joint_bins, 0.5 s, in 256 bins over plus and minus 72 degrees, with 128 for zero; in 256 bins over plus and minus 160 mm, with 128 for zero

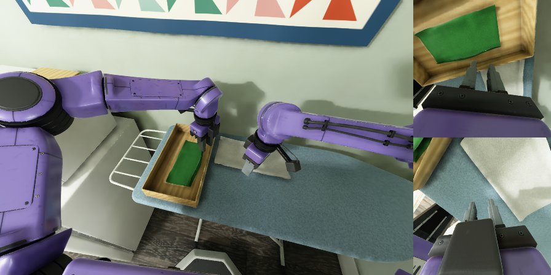R joints 118 46 72 120 -41 -93 47, 405 -108 961, -2 10 -99, 77 -63 -8, 29. L joints 122 21 63 95 93 90 90, 486 48 960, 0 0 -100, 81 -59 0, 26. Torso joints 688. Base. Camera 128 8 1402, 66 7 -74, 10 -99 0

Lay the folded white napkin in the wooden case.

127 152 127 130 126 110 84 78 127 121 131 129 129 126 167 79 129 128 128 128
